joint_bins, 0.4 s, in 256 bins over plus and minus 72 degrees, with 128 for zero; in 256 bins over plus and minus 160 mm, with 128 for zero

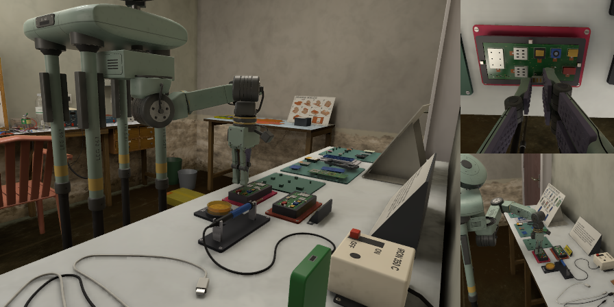R joints -74 100 81 134 76 90 -61, 561 36 51, 0 1 -100, 1 -100 -1, 13. Torso joints 608. Base. Camera 999 -647 289, -57 80 -21, 81 58 3

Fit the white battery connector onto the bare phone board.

128 128 128 128 128 128 129 21 128 128 128 128
